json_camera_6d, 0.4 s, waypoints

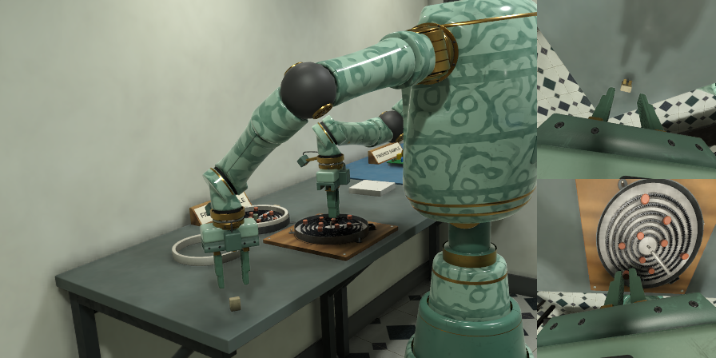R 171 86 1563, 9 97 24, 39 -25 89, 11. L -73 207 1228, 6 97 24, 97 -12 22, 40. Base. Camera 551, -7 -97 -23
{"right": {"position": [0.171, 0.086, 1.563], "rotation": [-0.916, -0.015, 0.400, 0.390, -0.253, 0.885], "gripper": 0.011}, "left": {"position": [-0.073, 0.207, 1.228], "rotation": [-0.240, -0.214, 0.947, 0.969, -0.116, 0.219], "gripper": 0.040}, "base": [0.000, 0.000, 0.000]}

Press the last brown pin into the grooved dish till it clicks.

{"right": {"position": [0.168, 0.108, 1.550], "rotation": [-0.917, -0.017, 0.398, 0.390, -0.246, 0.888], "gripper": 0.000}, "left": {"position": [-0.073, 0.206, 1.228], "rotation": [-0.240, -0.215, 0.947, 0.969, -0.116, 0.220], "gripper": 0.040}, "base": [0.000, 0.000, 0.000]}
